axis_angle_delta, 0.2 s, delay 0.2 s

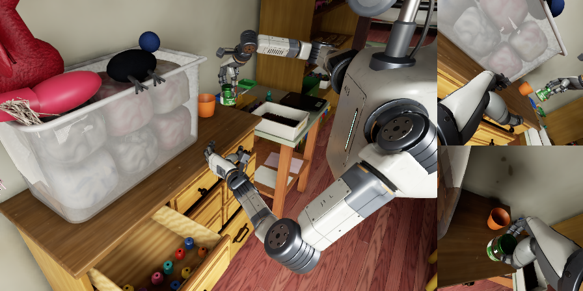R 388 -498 321, 0 -1 -100, 55 -83 1, 46, tips 14 16 124, 25 77 125, 5 78 125, -10 43 56, -22 42 50. L 380 -200 229, -18 -98 -2, -98 18 -1, 80, tips 15 0 124, 21 -94 125, 4 -94 126, -12 -95 122, -27 -94 107. Camera 345 601 771, 6 -83 -56, -100 -7 0

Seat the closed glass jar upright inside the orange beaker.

right position: 7.3 -7.1 0.5; rotation: -0.06 -0.08 0.99 3.3; gripper: 3.1; thumb: 0.4 4.5 -1.7; index: -0.4 -2.4 -0.6; middle: 0.0 -2.4 -0.8; ring: 0.0 -0.1 0.1; little: 0.0 0.0 0.0
left position: 0.0 0.0 0.0; rotation: -0.89 -0.05 -0.45 0.1; gripper: 7.9; thumb: 0.0 0.0 0.0; index: 0.0 0.0 0.0; middle: 0.0 0.0 0.0; ring: 0.0 0.0 0.0; little: 0.0 -0.2 -0.1
